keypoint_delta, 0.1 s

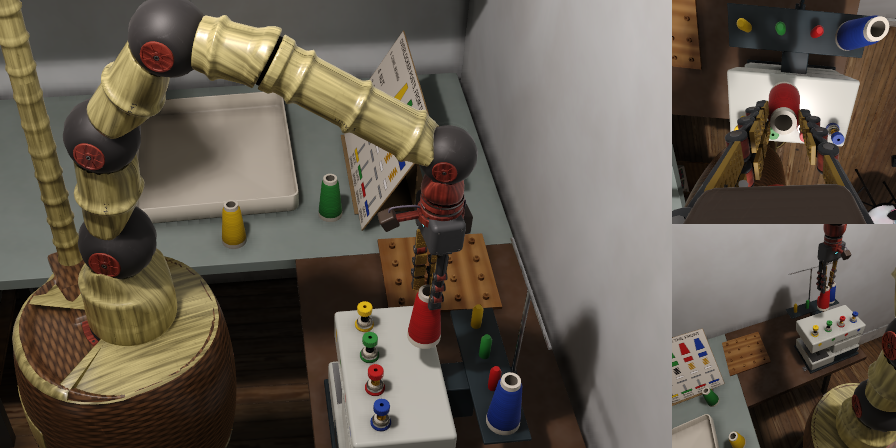R 153 1126 1046, -2 100 1, 23 2 -97, 35. Base. Camera 1521, 0 69 73, 100 0 0

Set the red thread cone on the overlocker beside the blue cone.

R541512462503500493501499504 B500500500
